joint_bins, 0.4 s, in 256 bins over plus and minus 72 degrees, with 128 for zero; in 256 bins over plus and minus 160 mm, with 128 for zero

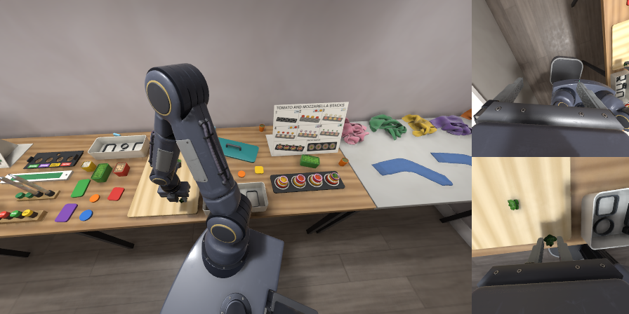R joints -3 24 -15 132 -33 25 88, 322 -254 855, 0 0 -100, -93 -36 0, 27. L joints 68 -13 66 81 -8 103 -5, 335 271 1249, 0 0 -100, 0 -100 0, 110. Torso joints 517. Base. Head -70 52. Camera -3 -71 1524, 21 -58 -79, -94 -34 0

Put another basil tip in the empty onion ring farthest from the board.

150 101 125 130 136 142 89 58 128 128 128 128 128 128 128 255 128 128 128 128 128 128
